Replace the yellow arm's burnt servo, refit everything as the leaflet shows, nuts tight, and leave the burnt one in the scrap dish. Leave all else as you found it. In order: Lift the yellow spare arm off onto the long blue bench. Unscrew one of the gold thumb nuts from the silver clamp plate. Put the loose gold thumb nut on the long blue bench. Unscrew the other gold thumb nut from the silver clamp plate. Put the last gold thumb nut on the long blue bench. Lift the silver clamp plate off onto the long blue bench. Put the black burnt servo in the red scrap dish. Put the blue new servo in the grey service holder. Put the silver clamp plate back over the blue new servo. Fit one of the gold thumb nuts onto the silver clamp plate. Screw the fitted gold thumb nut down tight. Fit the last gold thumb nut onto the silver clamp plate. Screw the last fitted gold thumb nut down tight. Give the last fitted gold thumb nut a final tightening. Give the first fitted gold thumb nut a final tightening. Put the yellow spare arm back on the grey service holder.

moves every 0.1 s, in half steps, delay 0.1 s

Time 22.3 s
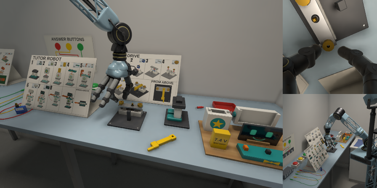C524 R476567393496600497427495432029t500473676i530621661m500525678r470624657e402425349

R500498498
hold
Rt500502500i500504496m500499500
R502502500t500506500m500495500
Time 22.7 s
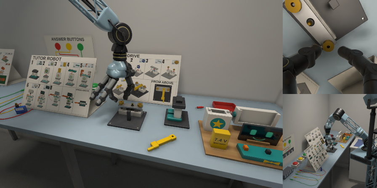C524 R476567393496600497420495440028t500473676i530621661m500525678r470624657e401426349

R504502501e493510509
R502504502t500506500m500495500e486516512
R500504502t500503499m500497499e486516512
R500516498t500511496i500502498m500485495r500496504
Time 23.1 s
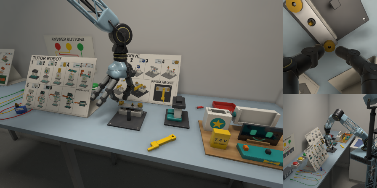C524 R477568394496600497420495440017t500479676i530620661m500520678r470624657e400427351

R502526498500496500500t500501500i500505496m500498500r500500499
R500522500500462500500t500505498i500504497m500494498r500498501
R500518500500424500500t500497501i500505495m500504502r500502498
R500518500500404500500t500502500i500501499m500497500r500500501
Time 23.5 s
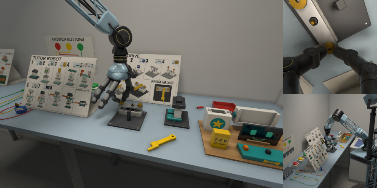C524 R477570394496600497433495426008t500484674i530622659m500515675r470622658e400429352

R500516500500398500500t500507498i500496503m500488497r500496504
R500516498500396500500t500514495i500492506m500478492r500493506
R500518498500396498500t500517493i500492506m500473488r500492506
R500518500500394498500t500513495i500492506m500476490r500492506
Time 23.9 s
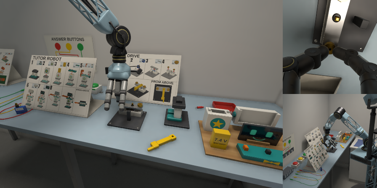C524 R477570394499600495491495401006t500486673i530619662m500515675r470620661e407424347

R500518500500394500500t500509497i500492505m500480492r500492506
R500518500500394500500t500506498i500492505m500484494r500492505
R500518500500394500500t500504498i500492505m500486495r500492505
R500518500500394500500t500503499i500492505m500488496r500492505
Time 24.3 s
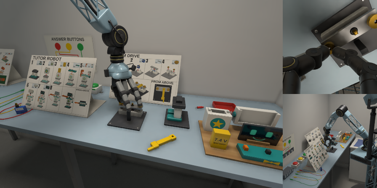C524 R476570393504600497571495429003t500488673i530608669m500514675r470608669e414418341

R500518500500394500500i500492505m500489496r500492505
R500516500500394500500t500504499i500491504m500487496
R500516500500396500500t500505498m500486495
R500516500500398500500i500496502
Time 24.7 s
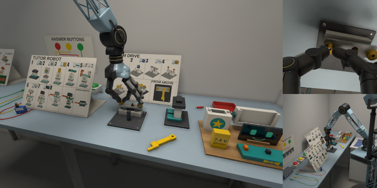C524 R477570393506600500600494499003t500487673i530597675m500514675r470600674e424414335

R498516500500398500500
R498516500500398500500
R500516500500398500500m500486495
R500516500500398502500i500499500m500485495
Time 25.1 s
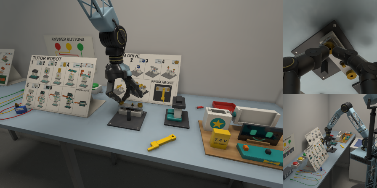C524 R477570393505600503580494560003t500487672i530595676m500514675r470599675e434412328

R498514500500420502500t500506498
R498514500500460500500
Rm500486495
Rt500505499m500488496
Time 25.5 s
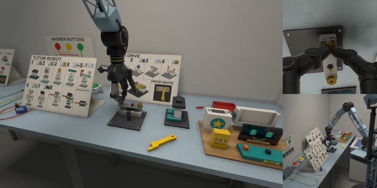C524 R477570394502600505537494593003t500487673i530594676m500513676r470599675e443412323

Rt500504499m500489496
R498516498500478502500m500490496
R498516498500438502500t500503500m500491497
R498516498500408500500t500502500m500492498
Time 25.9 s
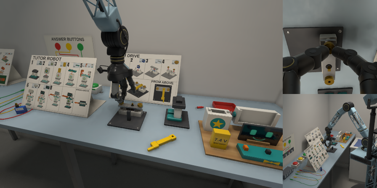C524 R477570394501600505525494597003t500487673i530594676m500514676r470599675e444412323

R500514498500400500500m500493498
R500516498498398500500t500501500
R500516498498398502500t500500501m500495498
R500514498500402502500t500499501m500496499
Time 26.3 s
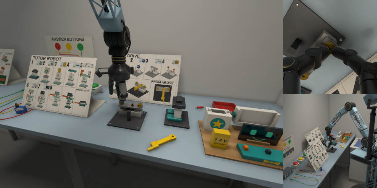C524 R476570394498600505454495588003t500487673i530594676m500514676r470599675e455413318

R500514498500436502500
hold
R500514498500496500500
hold
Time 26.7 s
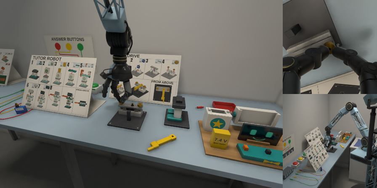C524 R476570394496600503425495565003t500487673i530594676m500514676r470599675e462416315

hold
R500502498t500498501i500507497m500497500r500505497
R500490498500504502500t500494502i500517491m500502501r500513492
R500488498500536500500t500492503i500522487m500505502r500523484
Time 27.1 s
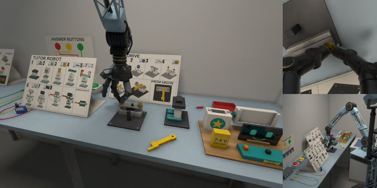C524 R476569394496600503425495565004t500486673i530598674m500514676r470602673e462416314

R500492498500576500500m500506502r500519486
R498498502500596500500i500514489m500504501
R500500500500600500500i500510492r500505495
R500500500500600500500
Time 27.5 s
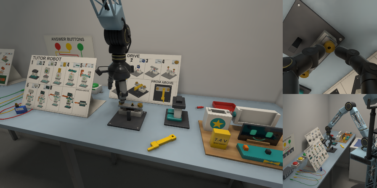C524 R476568393498600505461495592016t500480676i530618662m500519678r470622659e455413316

R498500500500600500500
R498498500500600500500
R498498500500600500500
R500500500500598500500
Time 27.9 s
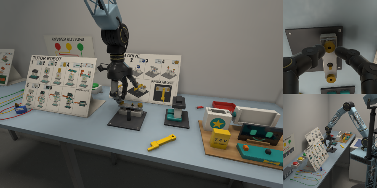C524 R476568393502600505544495590017t500479676i530625656m500519678r470625657e444411322

R500502502498598498500
R498502500498600500500
R498500502500600500500
R500500500500598498500
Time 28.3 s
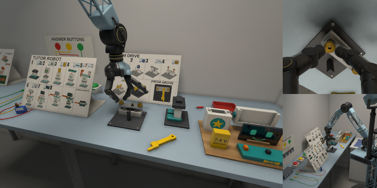C524 R476568393504600502593495536017t500479676i530625657m500519678r470625656e432411328

R500500500498598498500
R498502502498598500500
R500502502500600500500
R502500500500602500500
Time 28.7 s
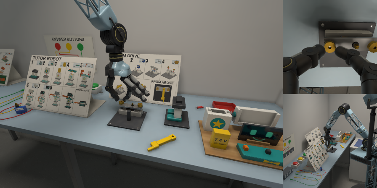C524 R476568393504600498593495464017t500479676i530625657m500519678r470625656e422414335

R500500500500604500500
R500502500498604500500
R500500500498604500500
R500500500500604500500
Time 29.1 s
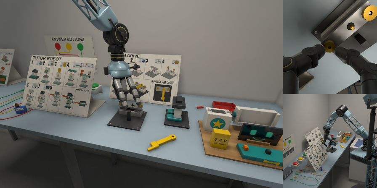C524 R476568393502600495541495409017t500479676i530625657m500519678r470625656e413418341

R502500500500604500500
R502502500498604500500
R502502500498602500500
R500502500500602500500
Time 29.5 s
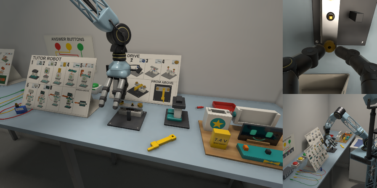C524 R476568394498600495465495407017t500479676i530625657m500519678r470625656e406423347

R500500498500596500500
R500500498500562500500
R500500500500522500500
hold
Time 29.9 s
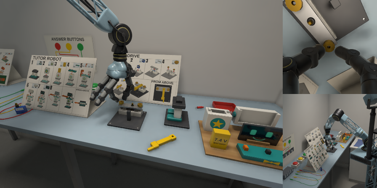C524 R476568394496600497420495440017t500479676i530625657m500519678r470625656e400427351

hold
R500514500t500501500m500499500e490518515
R502526500500492500500t500502499i500499501m500497499r500499501e485530524
R500522500500458500500t500507498i500497503m500490497r500497503e498514512
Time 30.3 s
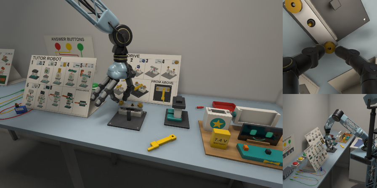C524 R477570393496600497421495440016t500480676i530625657m500519678r470625656e399429352

R498510498500422500500t500504499i500495504m500492498r500495504e519490492
R498510498500402500500m500492498r500494505
R498510500498398500500i500497502r500495504
R498510498498396500500i500496503r500496503
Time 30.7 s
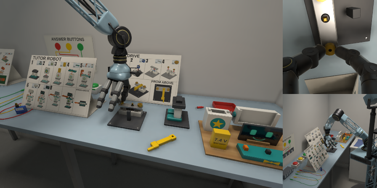C524 R477570394498600496465495406016t500480675i530620661m500519677r470619661e401428351

R498510498500396500500r500497502
R498510498500394500500
R498510498500394500500
R498510498500394500500
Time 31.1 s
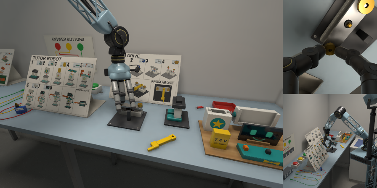C524 R477570394502600495540495409016t500480675i530617663m500519677r470616664e408422346

R501510496500394500500
R500512498500394500500
R500510498500396500500
R500510498500398500500
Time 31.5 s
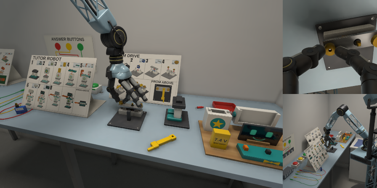C524 R476570394505600498589495454016t500480675i530617663m500519677r470616664e417417339

R502510498500398500500
R502510498500398500500
R502510498500398500500
R502510498500398500500
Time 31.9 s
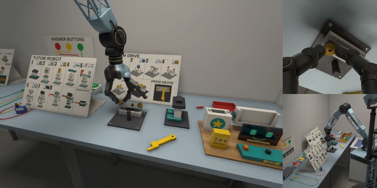C524 R476570393505600502593494536016t500480675i530617663m500519677r470616664e427413333

R502510500500398500500
R502510500500398500500
R502510500500400500500
R502510500500400502500
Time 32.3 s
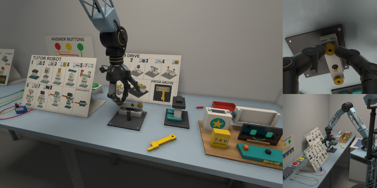C524 R476570393503600505543494590016t500480675i530617663m500519677r470616664e439412326

R502510502500398502500
R502510502500398500500
R502508502500398500500
R500508502500398500500
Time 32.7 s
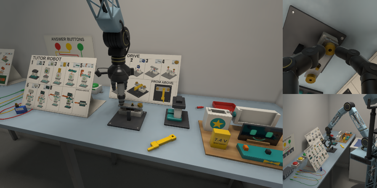C524 R476570393499600505480495598016t500480675i530617663m500519677r470616664e451413320

R502510502500402502500
R500508502500436502500
hold
R498508500502496500500
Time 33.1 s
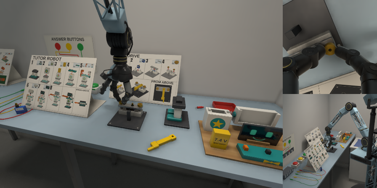C524 R477570393496600503425495565016t500480675i530617663m500519677r470616664e461416316

hold
hold
R500496500t500504499m500495499
R500484500498506500500t500501500m500498500
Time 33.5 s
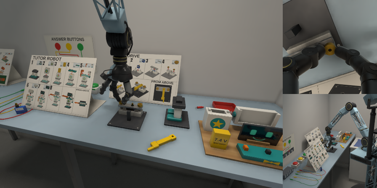C524 R477570393496600504424495565016t500480675i530617663m500519677r470616664e461415315

R500484500500540500500m500501500
R498492502500578500500t500498500i500501499m500502500r500502499
R498498500500596500500i500505496m500502501r500505496
R498500500500600500500i500506495r500506495
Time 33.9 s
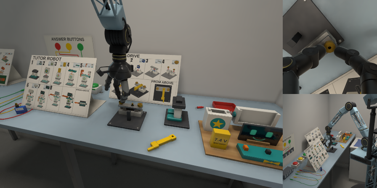C524 R476568393497600505455495589015t500480675i530617663m500518677r470617663e456413316

R500498500500600500500i500506495r500506496
R500498500500600500500r500504497
R500500502500600500500t500499501r500502498
R498500500500600498500i500501499r500501499
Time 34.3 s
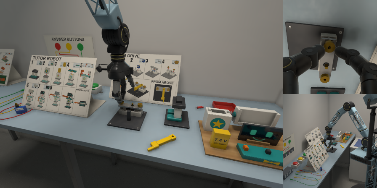C524 R477568393501600505528495596016t500479675i530623658m500519678r470624658e445411321

R498500500498598498500i500501499
R498500500498598500500m500501500
R500502500500600500500
R500500502500600500500
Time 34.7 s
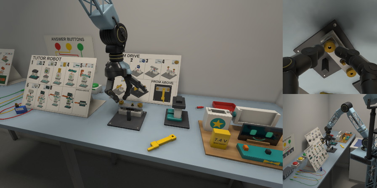C524 R477568393504600502585495552018t500478676i530624657m500519678r470625657e433411327

R498500502500598500500
R498500502498598498500
R500502500498600498500
R500500500500600500500
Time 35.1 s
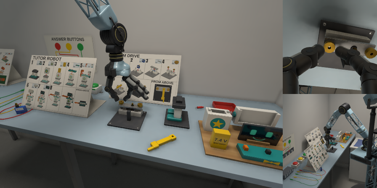C524 R476568393505600500599495489018t500478676i530624657m500520678r470625657e423413334

R502500500500598500500
R502500500498600500500
R498502502498602500500
R500502500500602500500
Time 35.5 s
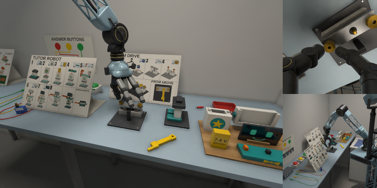C524 R476568394503600496558495418018t500478676i530624657m500520678r470625657e414417340

R502500500500604498500
R502500500498604500500
R500500500500602500500
R500502498500600500500
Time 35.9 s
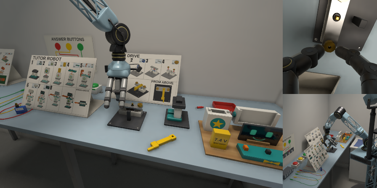C524 R476568394499600495484495401018t500478676i530624657m500520678r470625657e406422346

R500500498500598500500
R500502500500596500500
R502500500500566500500
R502500498
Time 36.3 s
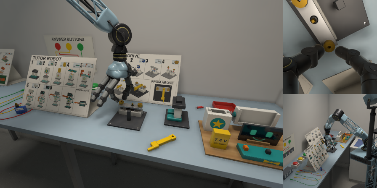C524 R476568394496600497428495431018t500478676i530624657m500520678r470625657e399427351

hold
hold
R500512500500500500500t500502500m500499500
R502524500500494500500t500503499m500497499
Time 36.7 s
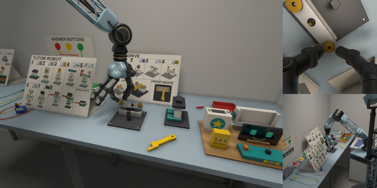C524 R477568393496600497420495440018t500478676i530624657m500520678r470625657e398428351

R502520500500458500500t500508497i500496503m500489496r500496504
R498510500500420500500t500505498i500495505m500492497r500493506e521490493
R498508498498402500500t500504499i500495504
R498510498498398500500i500494505r500497503
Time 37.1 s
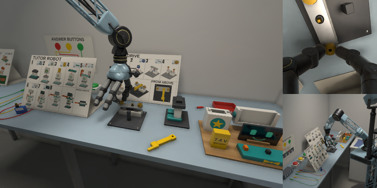C524 R477570394497600496441495419016t500480675i530622659m500520677r470622660e401428351

R498508498500396500500i500496503m500492498r500497502
R498508498500396502500
R498510498500394500500r500499501
R498510498500394500500
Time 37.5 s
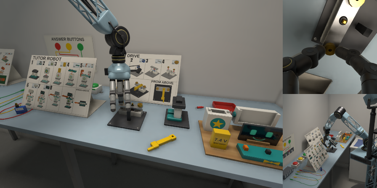C524 R477570394501600495522495403017t500480675i530617663m500520677r470616664e408423347

R499508496500394500500
R500510498500394500500r500501499
R500510498500394500500
R500510498500396500500
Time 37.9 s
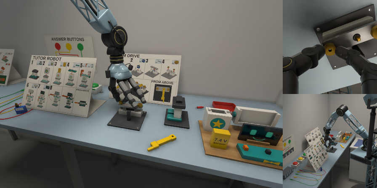C524 R476570394505600498584495446017t500479675i530617664m500520677r470617663e416417340

R500510498500398500500r500499500
R500508498500398500500
R502508498500398500500
R502510498500398500500
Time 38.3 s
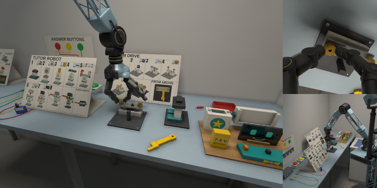C524 R476570393505600501598495519017t500479675i530617664m500520677r470616663e426413334

R502508498500398500500
R502508498500400500500
R502508500500400500500
R502508500500398502500
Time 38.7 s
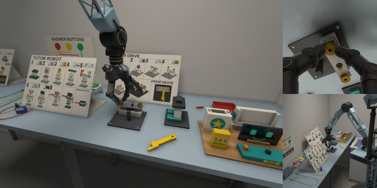C524 R476570393504600504560494580017t500479675i530617664m500519677r470616663e437412327

R502508500500398502500
R502508500500398500500
R500508500500398500500
R500508502500398502500
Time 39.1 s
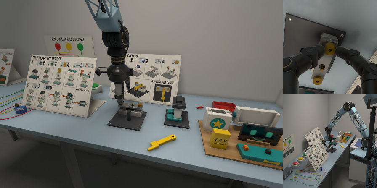C524 R476570393500600505489495599017t500479675i530617664m500519677r470616663e448412321

R502508502500400502500
R502508500500404502500
R500508500500436500500
R500508500500474500500
